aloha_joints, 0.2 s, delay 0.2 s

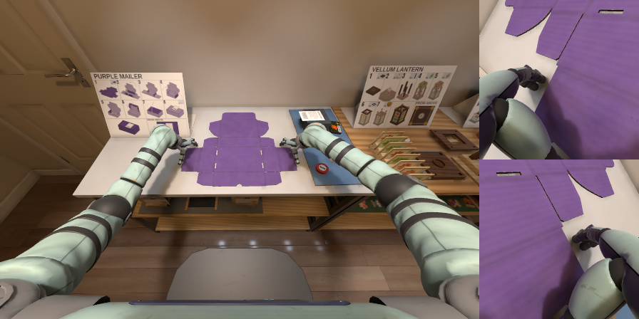R joints 50 40 -49 65 73 -62 26, 589 -236 809, -16 -6 -99, 92 34 -17, 81, tips 13 -31 89, 18 110 90, 3 112 90. L joints 39 25 -16 66 57 -80 17, 585 245 808, -16 6 -99, -93 32 17, 81, tips 13 31 89, 18 -110 90, 3 -112 90. Torso joints 290. Base. Head 0 49. Camera 112 0 1411, 60 0 -80, 0 -100 0
[0.687, 0.436, -0.272, 1.155, 0.993, -1.391, 0.302, 1.00, 0.013, 0.031, 0.089, 0.018, -0.110, 0.090, 0.003, -0.112, 0.090, 0.873, 0.693, -0.851, 1.140, 1.275, -1.089, 0.459, 1.00, 0.013, -0.031, 0.089, 0.018, 0.110, 0.090, 0.003, 0.112, 0.090, 0.290, 0.000, 0.000, 0.000, 0.001, 0.849]

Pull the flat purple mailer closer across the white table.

[0.527, 0.473, -0.266, 1.427, 1.006, -1.500, 0.424, 1.00, 0.013, 0.031, 0.088, 0.018, -0.111, 0.090, 0.004, -0.110, 0.092, 0.760, 0.809, -0.853, 1.424, 1.212, -1.141, 0.637, 1.00, 0.013, -0.031, 0.089, 0.018, 0.110, 0.090, 0.003, 0.111, 0.091, 0.290, 0.000, 0.000, 0.000, 0.001, 0.849]
